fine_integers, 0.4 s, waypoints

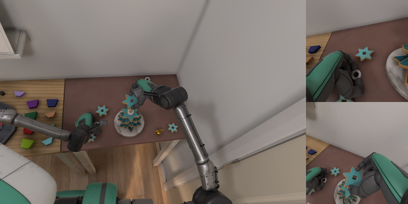R 469 -281 1038, -6 40 -91, 99 16 0, 27, tips 16 16 124, 15 72 125, 6 45 64, -10 43 57, -22 41 52. L 455 -134 816, 16 -36 -92, -90 -43 1, 12, tips 17 -25 106, 18 -62 106, 7 -44 71, -10 -40 64, -21 -39 58. Base. Camera 103 -249 1667, 49 -15 -86, -3 -99 15
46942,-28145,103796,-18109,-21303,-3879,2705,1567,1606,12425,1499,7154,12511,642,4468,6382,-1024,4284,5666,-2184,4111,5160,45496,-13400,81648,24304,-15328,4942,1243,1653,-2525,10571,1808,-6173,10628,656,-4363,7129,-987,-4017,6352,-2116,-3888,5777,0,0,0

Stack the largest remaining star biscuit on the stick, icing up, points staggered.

46880,-28196,99417,-18101,-21298,-3874,1205,1679,2460,12343,1646,6292,12340,640,4469,6294,-1033,4308,5698,-2178,4212,5087,45488,-13404,81717,24303,-15325,4954,0,1753,-3025,10471,1896,-5402,10389,657,-4367,6655,-978,-4010,5877,-2016,-3988,5477,9,-1,-3
